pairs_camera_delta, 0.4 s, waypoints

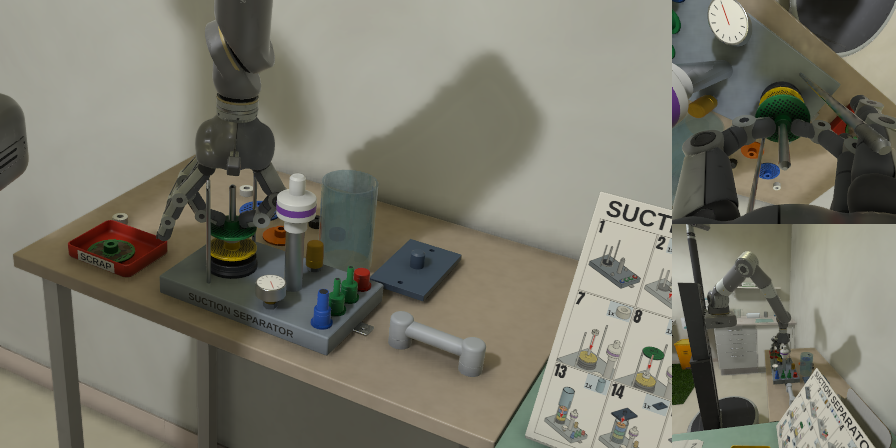R -157 0 1426, -10 88 47, -100 -8 -6, 17, tips 0 -22 158, 30 95 176, 0 18 160, -30 95 176. Base. Camera 782, 6 -88 -47

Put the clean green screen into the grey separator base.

position x=+0 y=+4 z=+2 rotation rx=+0.1 ry=+0.0 rz=-0.1 grip=+3 thumb thumb_x=+0 thumb_y=-2 thumb_z=+0 index index_x=+0 index_y=+0 index_z=+0 middle middle_x=+0 middle_y=+2 middle_z=+0 ring ring_x=+0 ring_y=+0 ring_z=+0 | base forward=+0 left=+0 turn_left=+0.0
